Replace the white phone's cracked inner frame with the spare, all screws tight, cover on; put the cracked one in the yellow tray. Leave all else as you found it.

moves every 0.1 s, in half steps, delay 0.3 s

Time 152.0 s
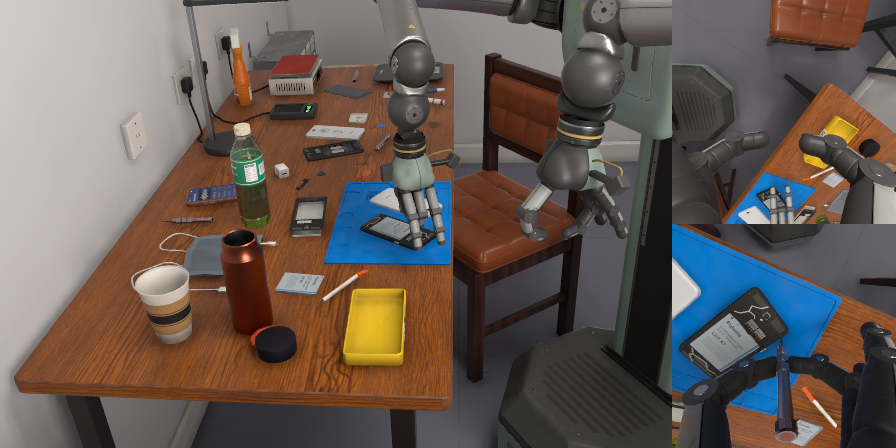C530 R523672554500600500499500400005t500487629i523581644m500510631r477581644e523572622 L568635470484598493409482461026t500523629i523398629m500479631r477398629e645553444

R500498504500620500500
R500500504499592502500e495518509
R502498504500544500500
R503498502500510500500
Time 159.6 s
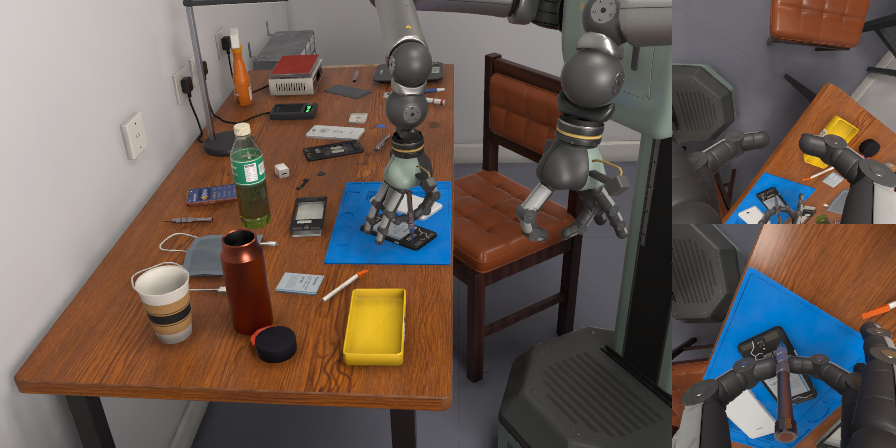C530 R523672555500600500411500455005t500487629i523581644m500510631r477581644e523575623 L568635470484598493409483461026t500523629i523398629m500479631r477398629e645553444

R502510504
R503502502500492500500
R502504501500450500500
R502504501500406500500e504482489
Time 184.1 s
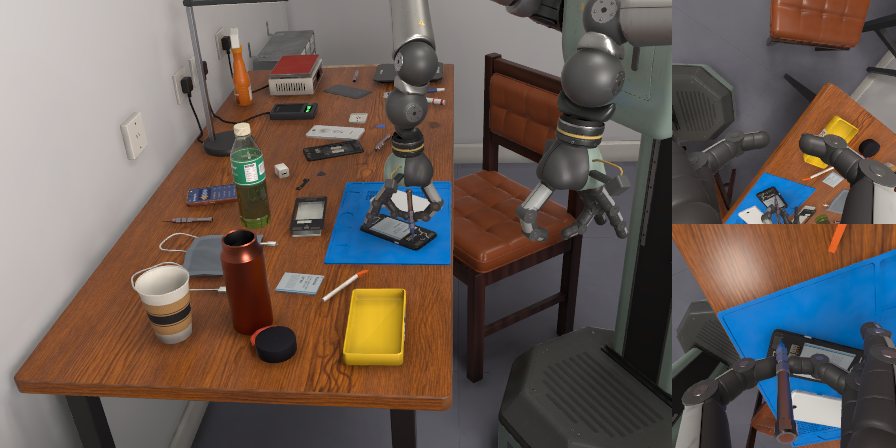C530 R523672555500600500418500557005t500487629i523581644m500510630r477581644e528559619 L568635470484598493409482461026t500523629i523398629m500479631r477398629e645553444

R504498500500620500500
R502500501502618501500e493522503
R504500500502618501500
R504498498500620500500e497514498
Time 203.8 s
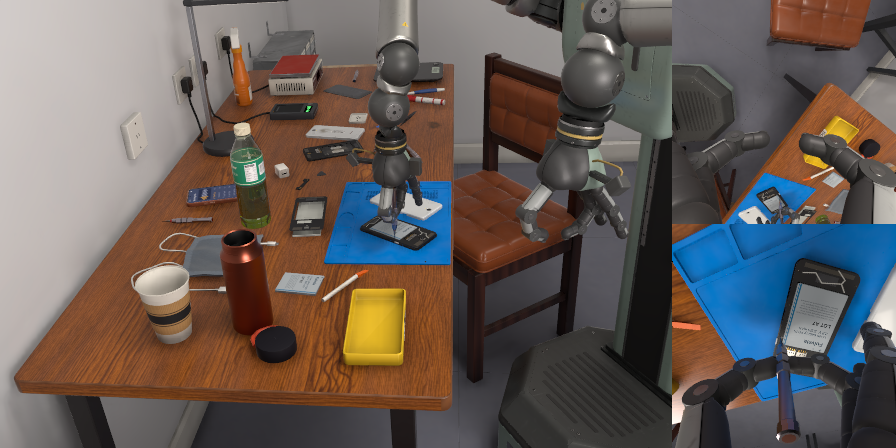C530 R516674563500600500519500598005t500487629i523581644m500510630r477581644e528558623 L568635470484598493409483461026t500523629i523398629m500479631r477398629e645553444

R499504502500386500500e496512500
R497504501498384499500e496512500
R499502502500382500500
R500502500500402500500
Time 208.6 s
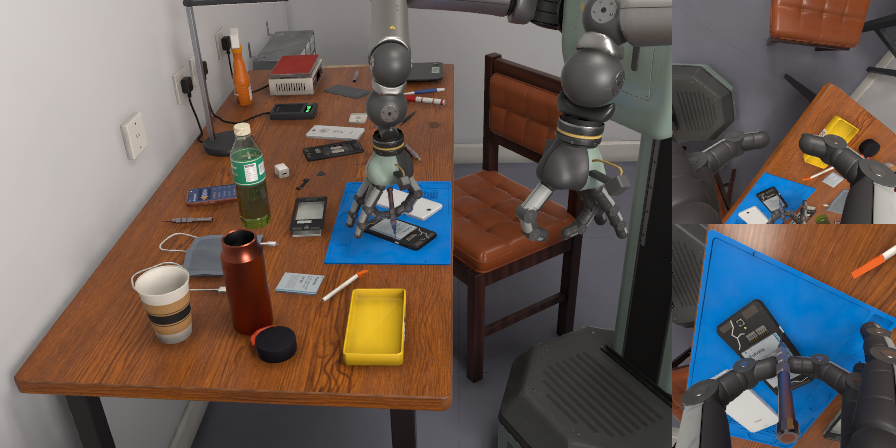C530 R514674562500600501406500466005t500487629i523581644m500510631r477581644e522576630 L568635470484598493409482461026t500523629i523398629m500479631r477398629e645553444

R504502498498386499500e505476491
R503502499498380499500
R504502500499380502500
R504502500499380502500e506476490
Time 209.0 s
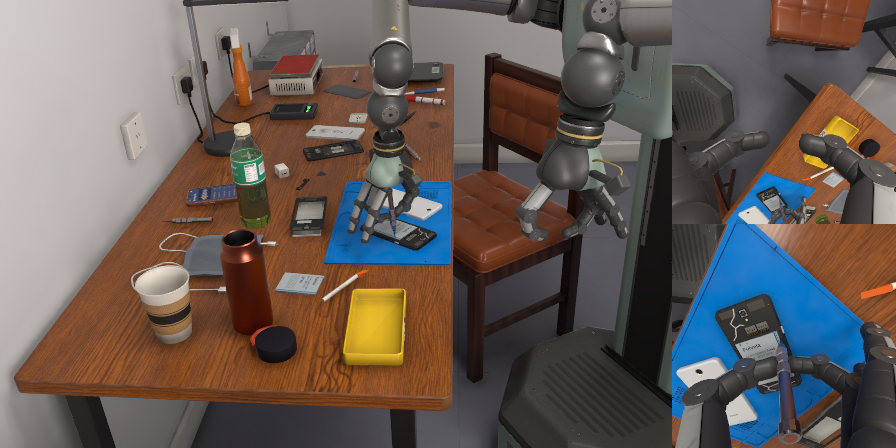C530 R514674562499600501431500428005t500487629i523581644m500510631r477581644e523572628 L568635470484598493409482461026t500523629i523398629m500479631r477398629e645553444

R504504500500380500500
R506504501500380500500
R505502503500380500500e509476489
R505502503500378500500
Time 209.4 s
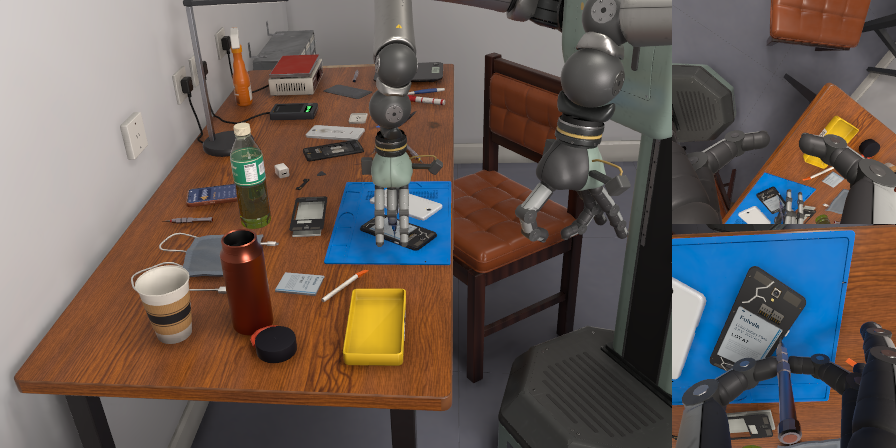C530 R515674561498600500524500403005t500487629i523581644m500510631r477581644e524566626 L568635470484598493409482461026t500523629i523398629m500479631r477398629e645553444

R504502505500380500500
R504502505500380500500e510476487
R503502507500382500500
R503502507500384500500e502494497
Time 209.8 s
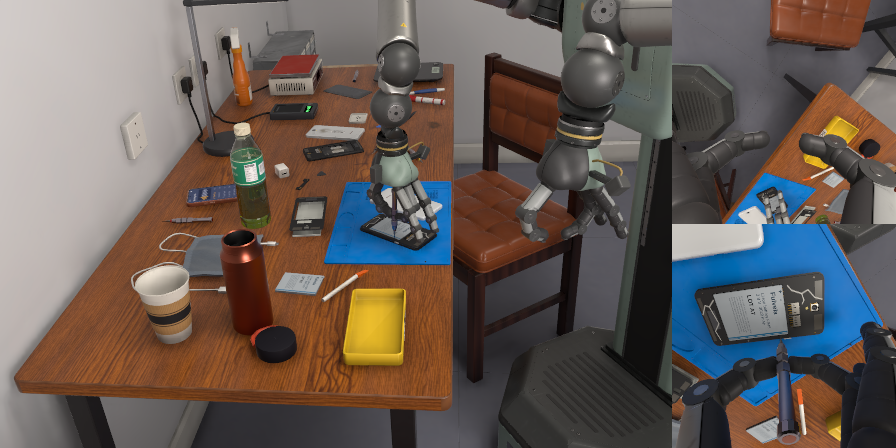C530 R516674561499600499585501448005t500487629i523581644m500510631r477581644e526561625 L568635470484598493409483461026t500523629i523398629m500479631r477398629e645553444

R501502505498386499500
R500502507499386497500e498502499
R500502507500384500500e500504493
R500504504500386500500e498508496
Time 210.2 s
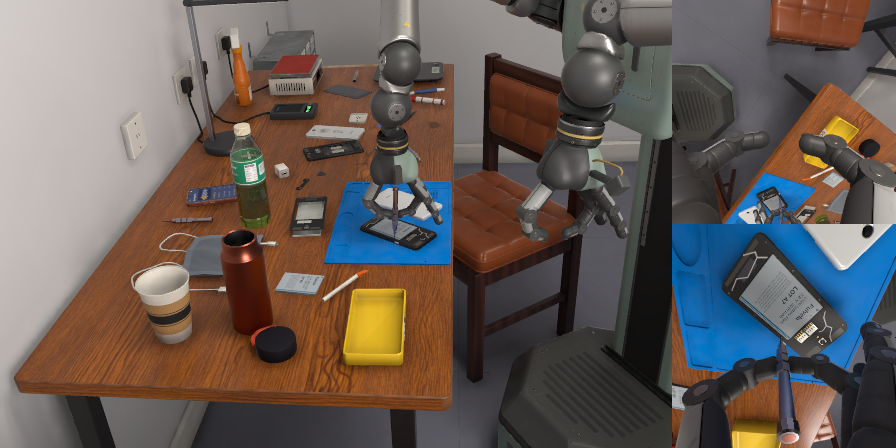C530 R516674562500600498591501541005t500487629i523581644m500510631r477581644e528558624 L568635470484598493409482461026t500523629i523398629m500479631r477398629e645553444

R500504504500386500500e498508496
R500502504500386500500e498506496
R498502503500386500500e498506496
R498504503500386500500e499506495
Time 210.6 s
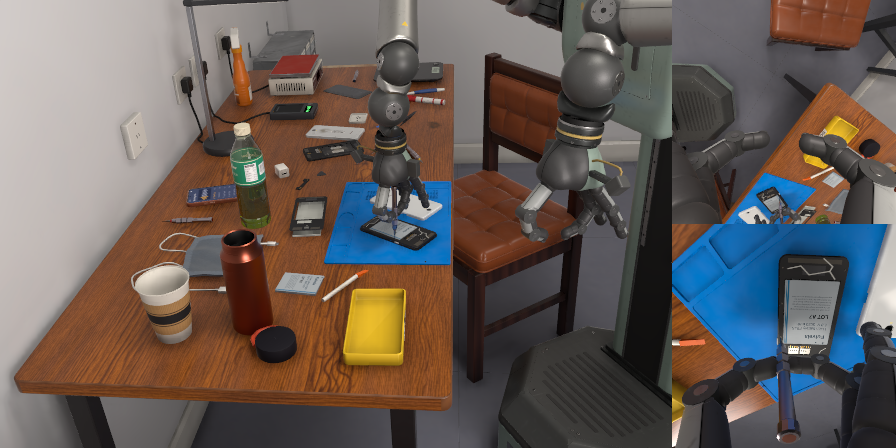C530 R516674563501600499539500592005t500487629i523581644m500510630r477581644e527558624 L568635470484598493409482461026t500523629i523398629m500479631r477398629e645553444

R498504503500382500500e497510493
R497502501500382500500e495514497
R497504501500380500500
R497504501500380500500
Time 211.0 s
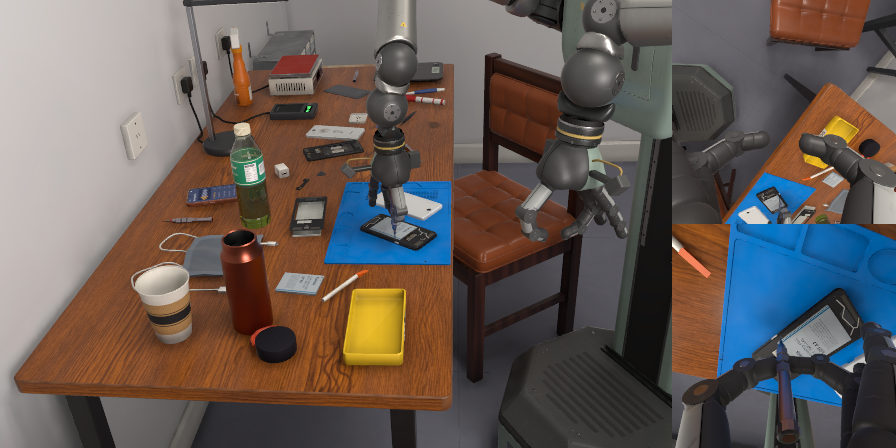C530 R515674563501600500457500590005t500487629i523581644m500510631r477581644e527559624 L568635470484598493409482461026t500523629i523398629m500479631r477398629e645553444

R500502500500406500500
R502502501500454500500
R501504503
hold
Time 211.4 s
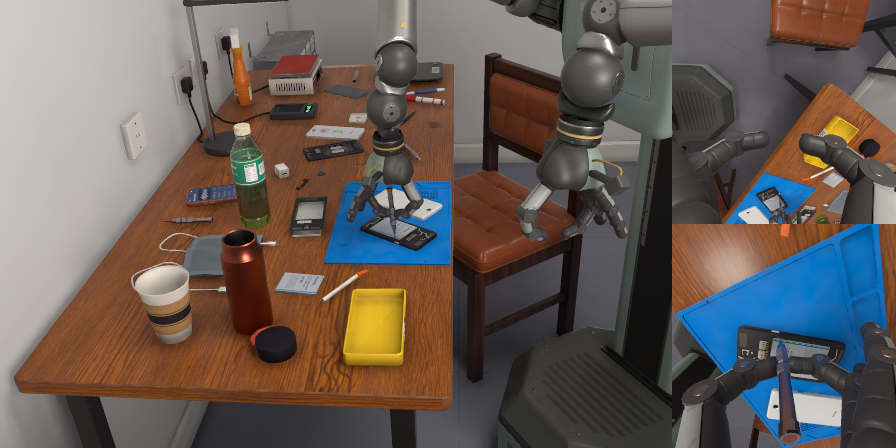C530 R514674563500600501403500525005t500487629i523581644m500510631r477581644e528557621 L568635470484598493409482461026t500523629i523398629m500479631r477398629e645553444

R501502503
R501502503
R501494503
R501486503500508500500
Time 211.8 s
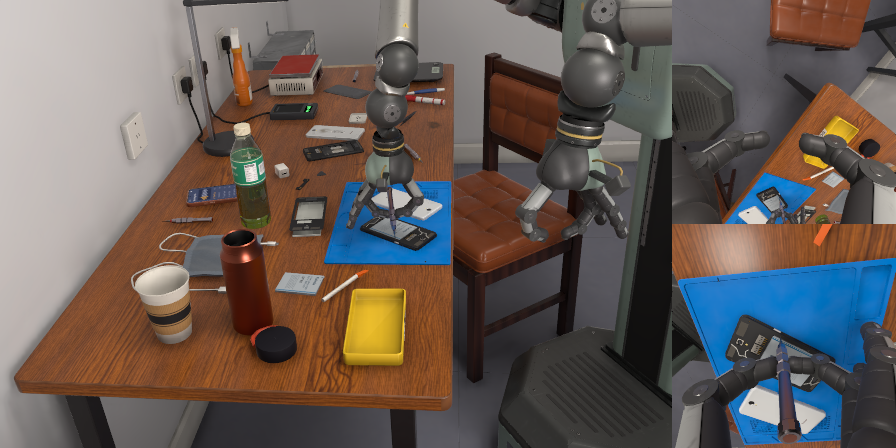C530 R514674562500600501401500514005t500487629i523581644m500510631r477581644e528556621 L568635470484598493409482461026t500523629i523398629m500479631r477398629e645553444

R502488501500548500500e489522514
R505494503500594500500e479546527
R504498505500614500500
R504498505500618500500
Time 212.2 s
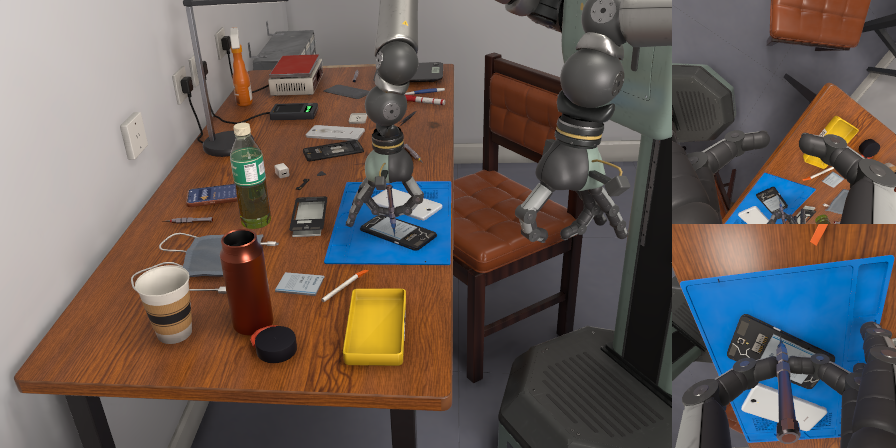C530 R514672562500600501404500529005t500487629i523581644m500510631r477581644e528557623 L568635470484598493409483461026t500523629i523398629m500479631r477398629e645553444

R505500503500618500500
R506500501500618500500
R507498500500618500500
R504498500500618500500e496516502
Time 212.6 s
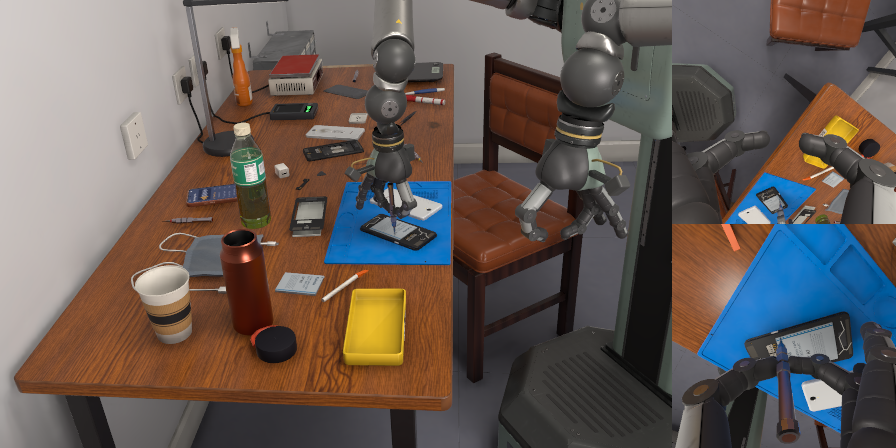C530 R515672563501600500472500596005t500487629i523581644m500510631r477581644e525566628 L568635470484598493409482461026t500523629i523398629m500479631r477398629e645553444

R504500500500618500500
R504498498502620501500e496518500
R504498498502620501500
R502498497500618500500e497518498
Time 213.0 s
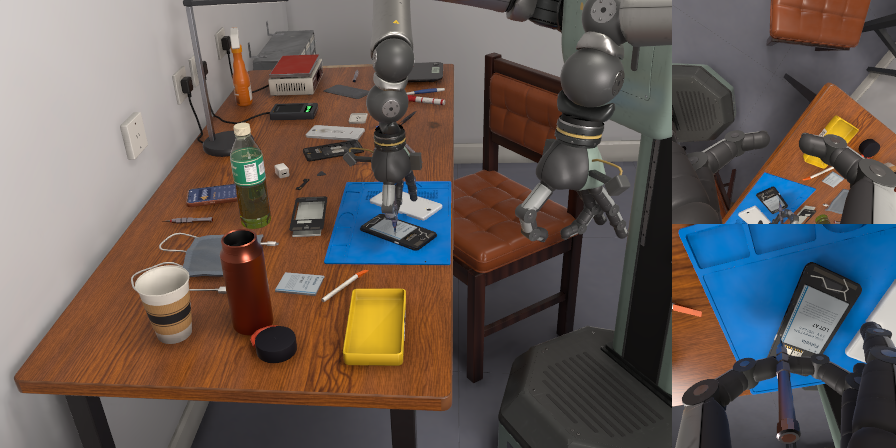C530 R516672563501600499547501588005t500487629i523581644m500510631r477581644e523570631 L568635470484598493409482461026t500523629i523398629m500479631r477398629e645553444

R501500498500618500500e497512501
R501500498500618500500e500504493
R499498497500618500500e502494489
R499498497500618500500
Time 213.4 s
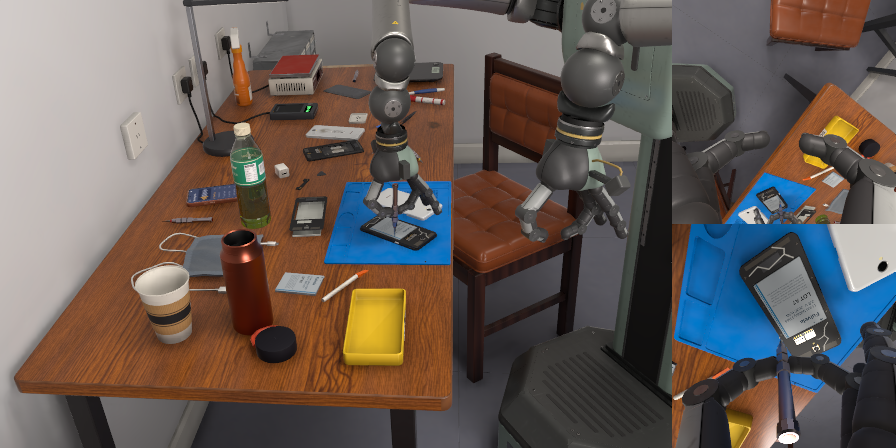C530 R516672562500600499598500518005t500487629i523581644m500510631r477581644e523574631 L568635470484598493409483461026t500523629i523398629m500479631r477398629e645553444

R498498499500620500500e501498491
R497500501500620500500e501496491
R497496501499618502500e502494489
R498500503500618500500e500498496
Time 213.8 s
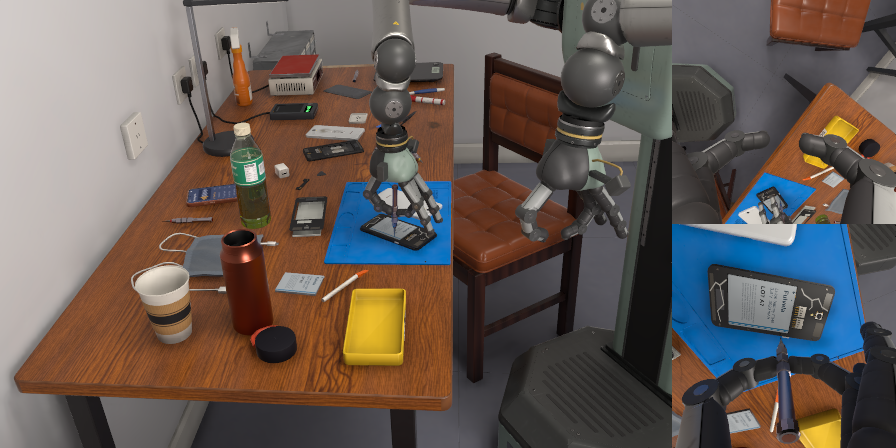C530 R516672561499600499576500435005t500487629i523581644m500510631r477581644e523573630 L568635470484598493409483461026t500523629i523398629m500479631r477398629e645553444

R498498503500620500500e500504493
R498498503500620500500e501498491
R498498503500620500500
R498498503500618500500e500502496
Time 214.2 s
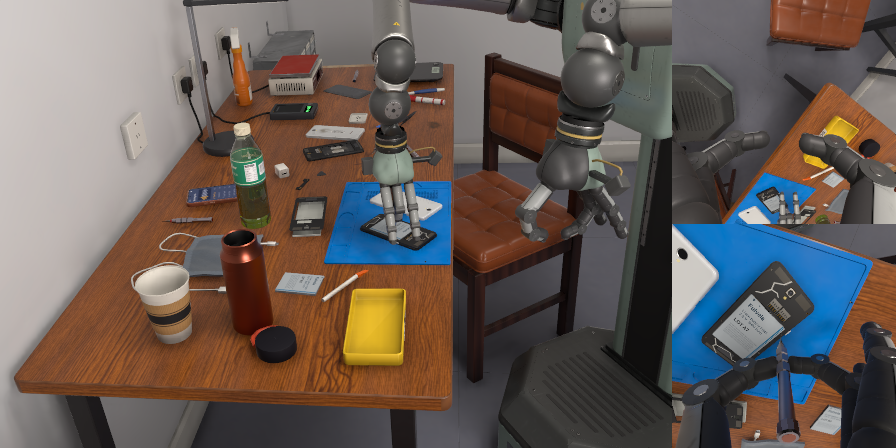C530 R515672561498600500498500400005t500487629i523581644m500510631r477581644e523573629 L568635470484598493409483461026t500523629i523398629m500479631r477398629e645553444

R499500506500618500500e501496494
R500498507500610500500
R502498504500568500500
R501500503500526500500
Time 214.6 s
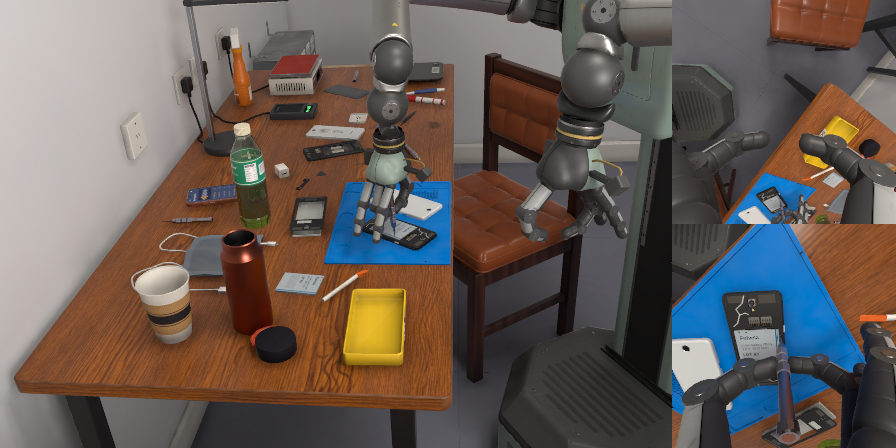C530 R514672562499600501421500439005t500487629i523581644m500510631r477581644e523572629 L568635470484598493409483461026t500523629i523398629m500479631r477398629e645553444

hold
hold
R503506502
R503514502
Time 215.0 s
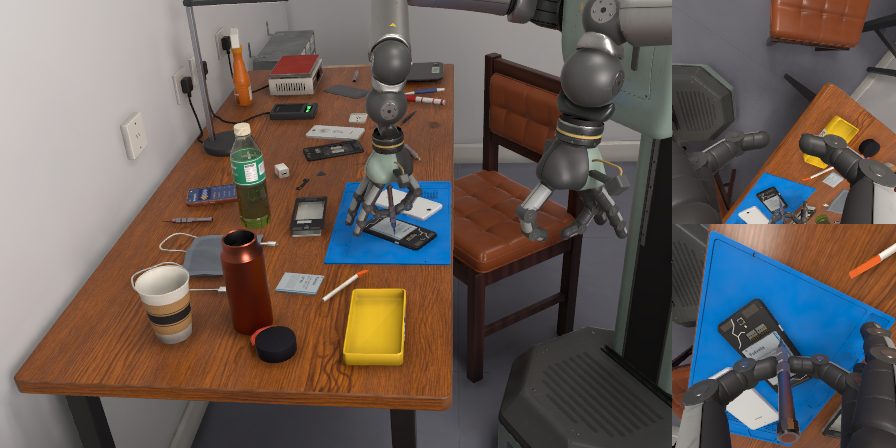C530 R514672562500600501406500466005t500487629i523581644m500510631r477581644e523574629 L568635470484598493409483461026t500523629i523398629m500479631r477398629e645553444

hold
R501502503499492502500
R502502501500450500500e502490492
R501502498500406500500
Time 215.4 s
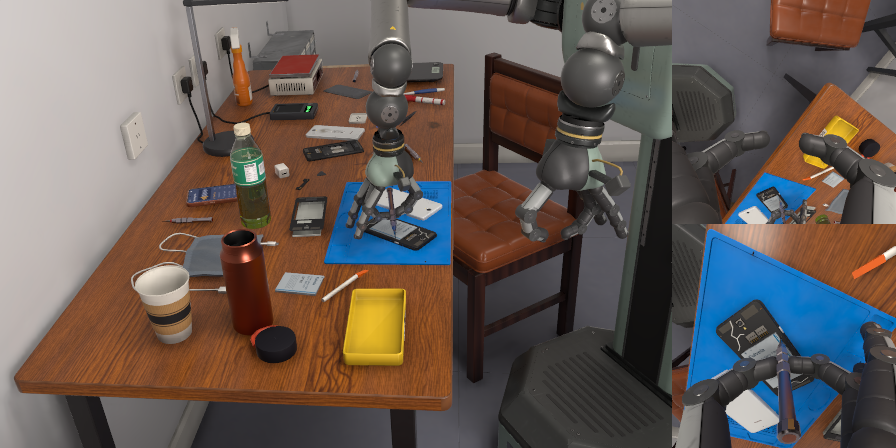C530 R514673562500600501406500466005t500487629i523581644m500510631r477581644e522575629 L568635470484598493409482461026t500523629i523398629m500479631r477398629e645553444

R501502498500386500500e505478487
R503502499500380500500
R504502500500380500500
R506502501500382500500e506476490
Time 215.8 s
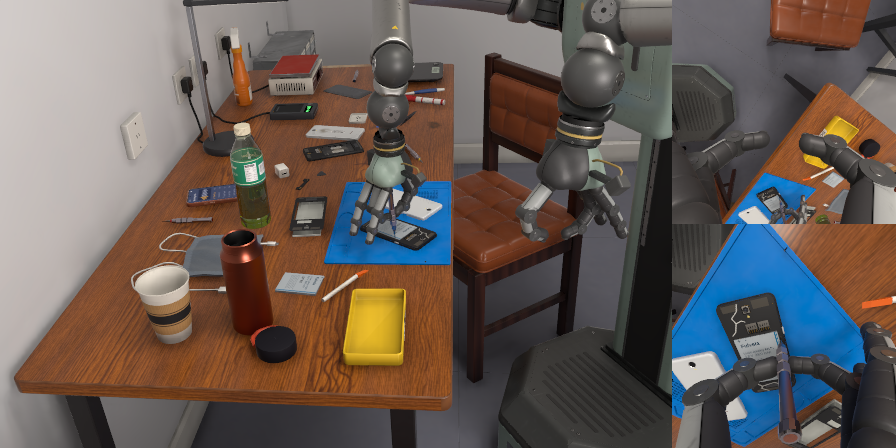C530 R514673561499600501439500420005t500487629i523581644m500510631r477581644e523571628 L568635470484598493409482461026t500523629i523398629m500479631r477398629e645553444

R506502501500380500500
R505502503500380500500e508476491
R505502503498380499500
R504502505498378499500e509476489
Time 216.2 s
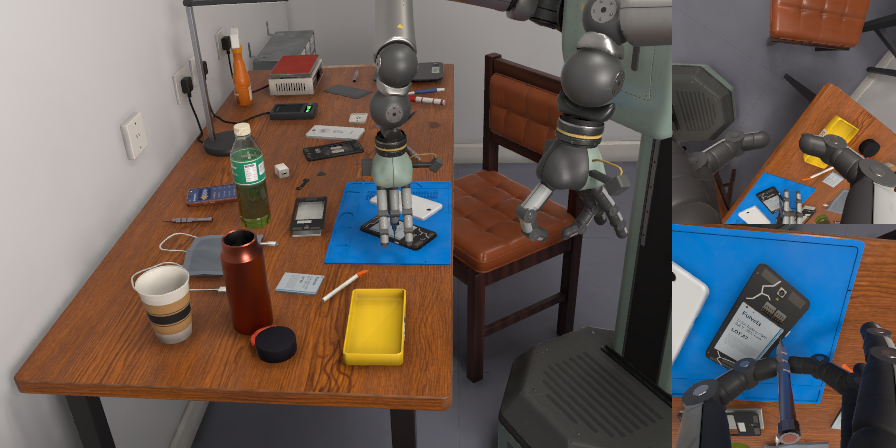C530 R515673561498600500524500403005t500487629i523581644m500510631r477581644e525566626 L568635470484598493409482461026t500523629i523398629m500479631r477398629e645553444

R504502505500378500500
R504502505500380500500
R503502507500384500500
R503502507500384500500e502494497
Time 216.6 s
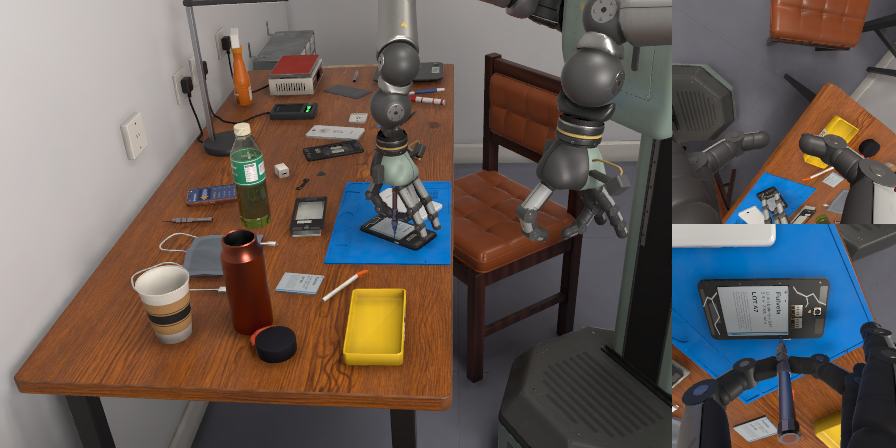C530 R516673561499600499591500458005t500487629i523581644m500510631r477581644e527560624 L568635470484598493409482461026t500523629i523398629m500479631r477398629e645553444

R501502505500386500500
R500502507498386499500e500502500
R500502507500386500500
R499502506500386500500e498506496
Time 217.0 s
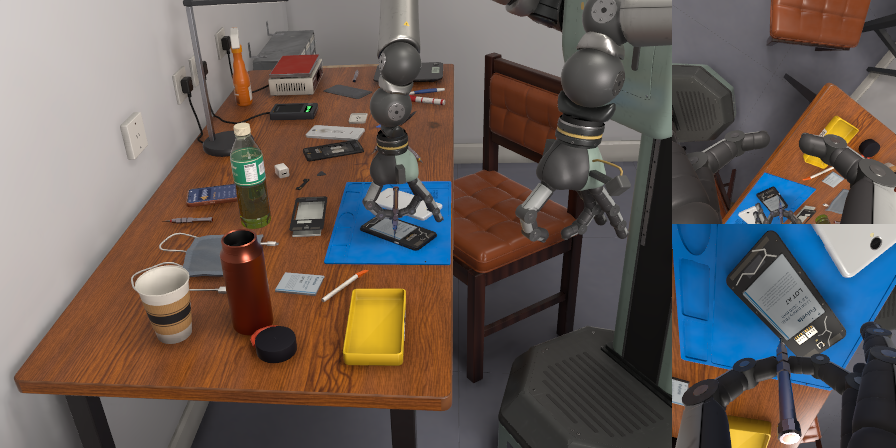C530 R516673562500600499591501542005t500487629i523581644m500510631r477581644e528557623 L568635470484598493409482461026t500523629i523398629m500479631r477398629e645553444

R500502504500386500500e493516500
R497502505500388500500e495514501
R498502503500388500500e497512498
R498502503500386500500e499508495
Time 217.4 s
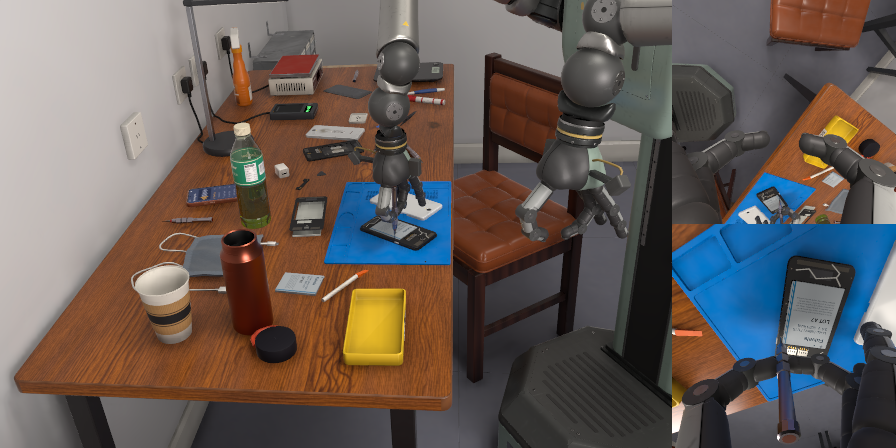C530 R516673563501600500518500598005t500487629i523581644m500510631r477581644e527558624 L568635470484598493409482461026t500523629i523398629m500479631r477398629e645553444

R496502502500384500500e498506496
R497502501500382500500e496512495
R497502501500382500500
R497502501500382500500
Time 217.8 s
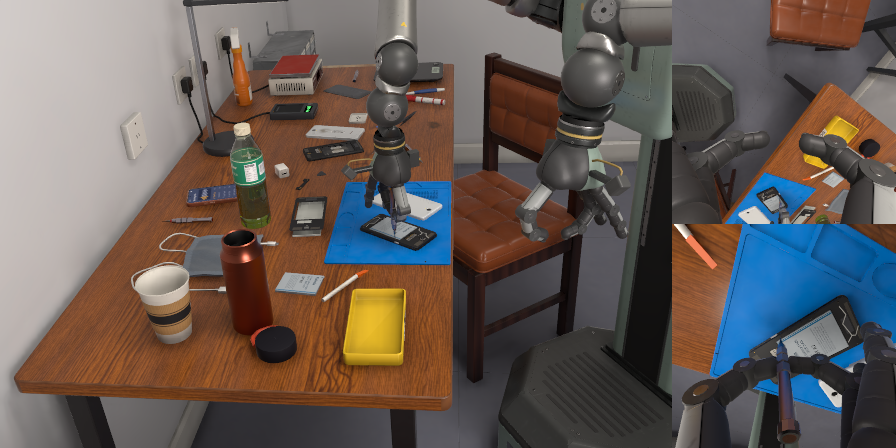C530 R515673563501600501437500578005t500487629i523581644m500510631r477581644e527559624 L568635470484598493409482461026t500523629i523398629m500479631r477398629e645553444

R500502500500408500500
R501502503500454500500
R501502503
hold
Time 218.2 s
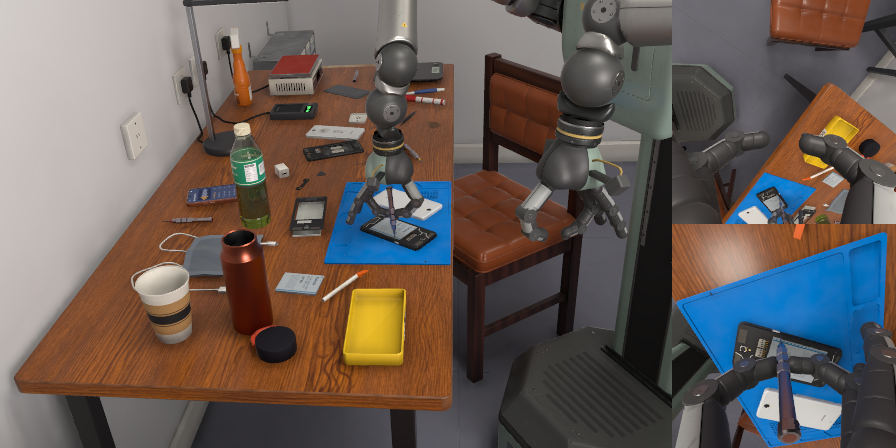C530 R514673562500600501402500519005t500487629i523581644m500510631r477581644e528557621 L568635470484598493409482461026t500523629i523398629m500479631r477398629e645553444

hold
R501494503
R501486503500510500500
R501488503500550500500e488522516
R504494505500594500500e480542525
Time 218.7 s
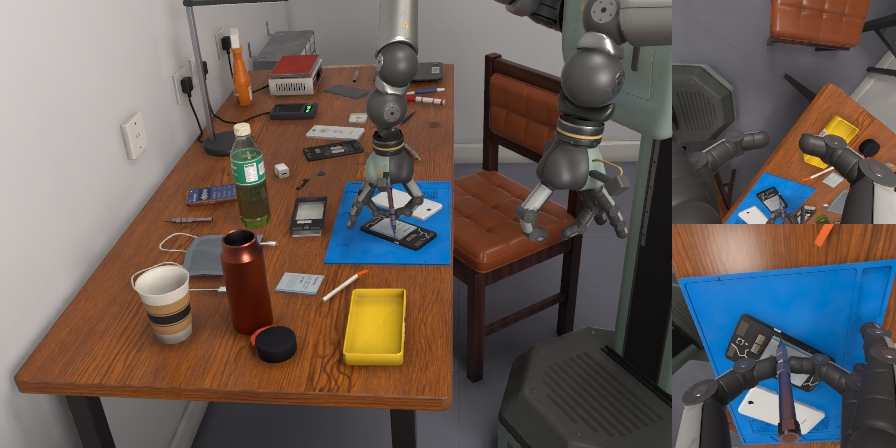C530 R514673562500600501401500513005t500487629i523581644m500510631r477581644e529556621 L568635470484598493409482461026t500523629i523398629m500479631r477398629e645553444

R504498505500616500500
R504498505500620500500
R505498503500620500500
R506500501500618500500
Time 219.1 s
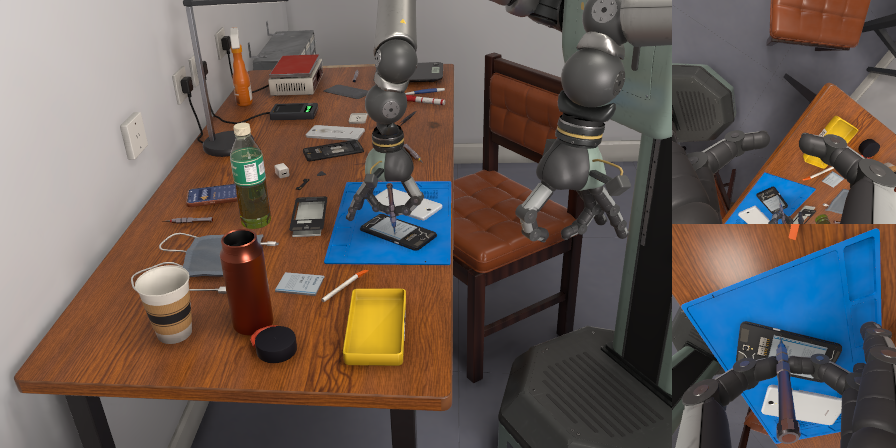C530 R515672563501600501418500557005t500487629i523581644m500510631r477581644e526562626 L568635470484598493409482461026t500523629i523398629m500479631r477398629e645553444

R507500500500616500500
R504498500500618500500e494522506
R504498498500620500500e497510501
R504498498500620500500
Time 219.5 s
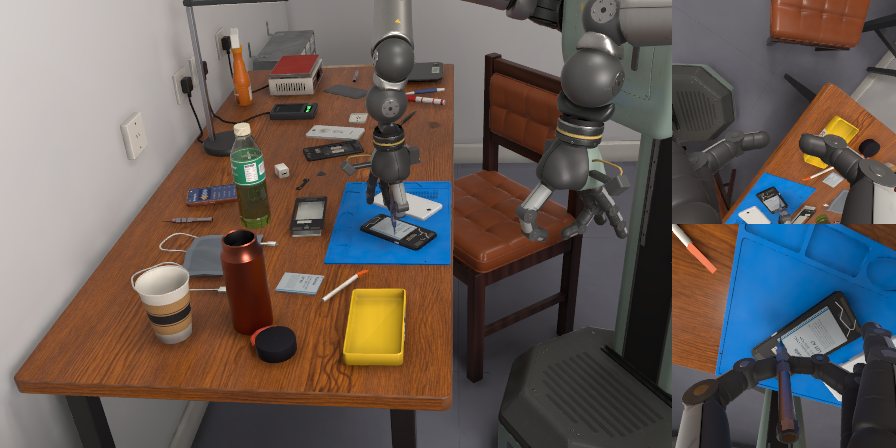C530 R515672563501600500493500600005t500487629i523581644m500510631r477581644e524568630 L568635470484598493409482461026t500523629i523398629m500479631r477398629e645553444

R504498498500620500500
R503500499500618500500e497520498
R501500498500618500500
R501498498500618500500e498514496
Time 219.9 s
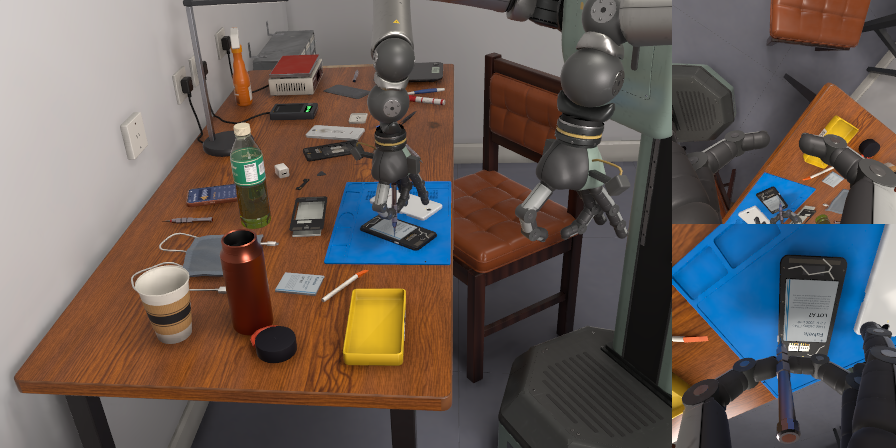C530 R516672562501600498581501559005t500487629i523581644m500510631r477581644e523572631 L568635470484598493409482461026t500523629i523398629m500479631r477398629e645553444

R499498497500618500500e502492489
R499498497500618500500e502492485
R498498499500618500500e501498491
R497500501500618500500e501498491
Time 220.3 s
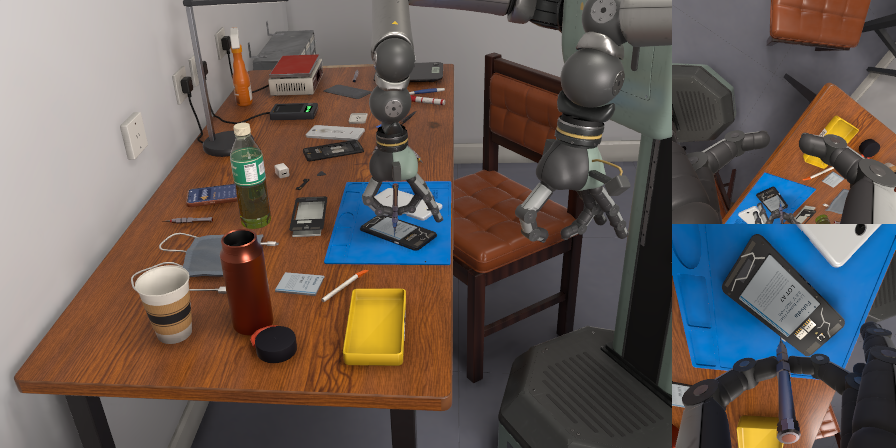C530 R516672561499600498597500474005t500487629i523581644m500510631r477581644e523573631 L568635470484598493409483461026t500523629i523398629m500479631r477398629e645553444

R497498501500618500500e500502493
R499498502500620500500e501496491
R498498503500620500500
R498498503500618500500e501496494
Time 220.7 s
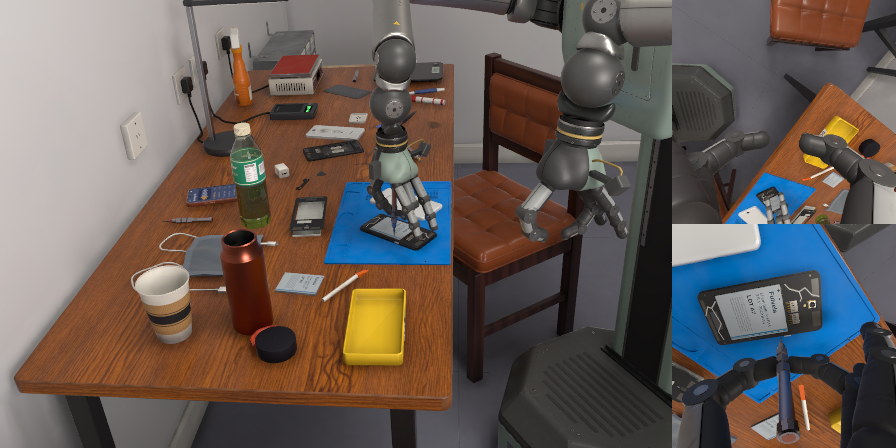C530 R515672561498600499551500414005t500487629i523581644m500510631r477581644e523573630 L568635470484598493409483461026t500523629i523398629m500479631r477398629e645553444

R497500505500618500500e501496494
R498498503500618500500
R500498504500618500500e498506499
R500500507500610500500e501496498
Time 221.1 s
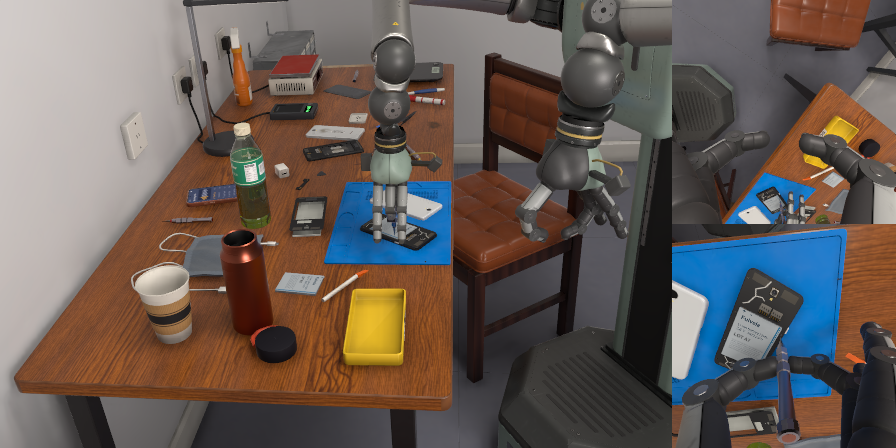C530 R514672561498600501465500406005t500487629i523581644m500510631r477581644e523572629 L568635470484598493409483461026t500523629i523398629m500479631r477398629e645553444

R500498504499570502500
R502498504
hold
hold
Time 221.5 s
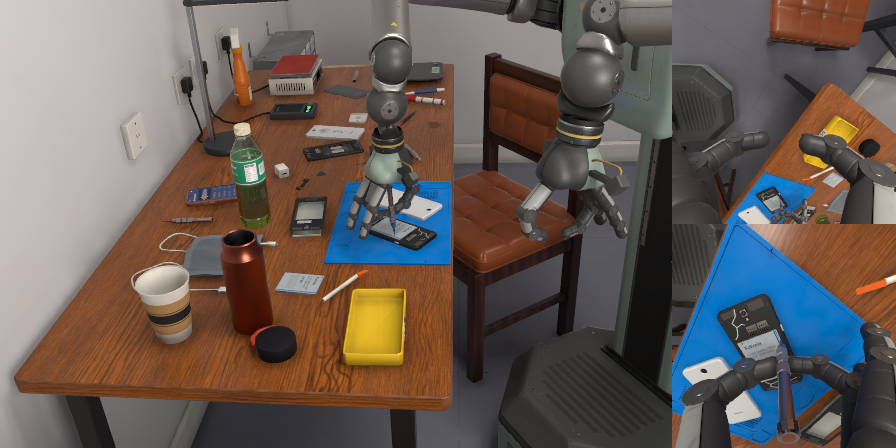C530 R514672562499600501408500462005t500487629i523581644m500510631r477581644e523573629 L568635470484598493409483461026t500523629i523398629m500479631r477398629e645553444

R502508501500500500500
R503516502
R503512502
R501502503500492500500
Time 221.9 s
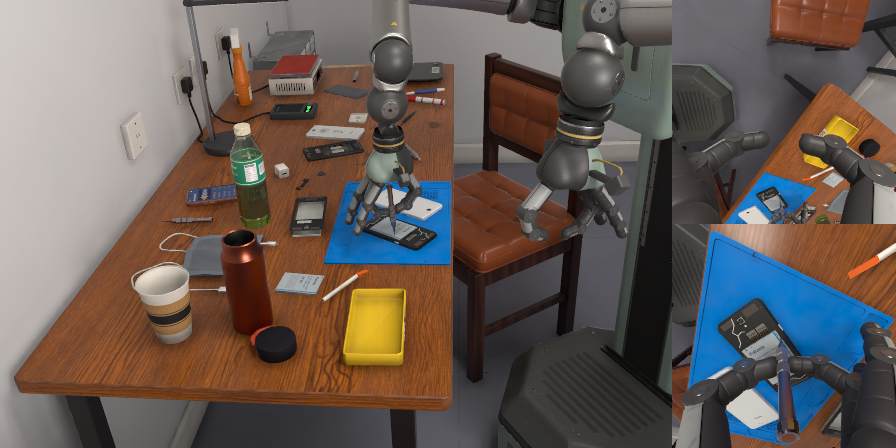C530 R514672562499600501406499466005t500487629i523581644m500510631r477581644e523573629 L568635470484598493409482461026t500523629i523398629m500479631r477398629e645553444

R502502501500450500500
R503502499500406500500e504480489
R503502499500386500500
R503502499500380500500
